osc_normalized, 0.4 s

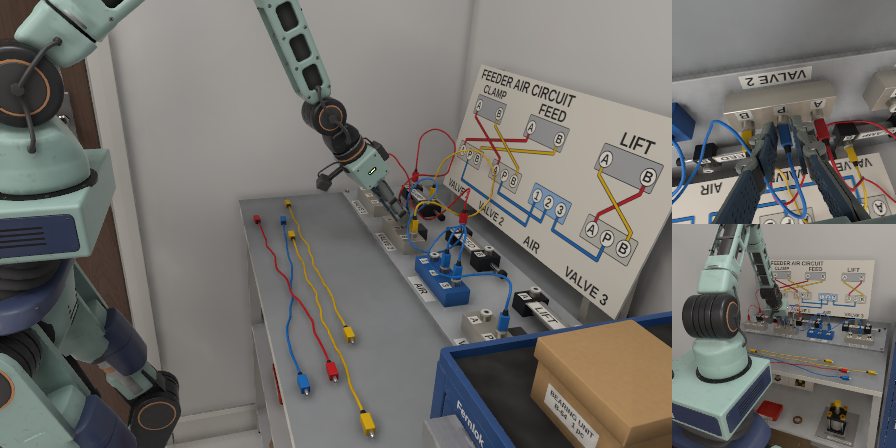R 648 111 73, 61 8 -79, -15 99 -2, 20. Base. Camera 272 -794 504, 23 87 -43, 97 -25 2

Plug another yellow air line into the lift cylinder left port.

[-0.228, -0.025, 0.366, -0.024, 0.169, -0.061, 0.71, 0.000, 0.000, 0.000]
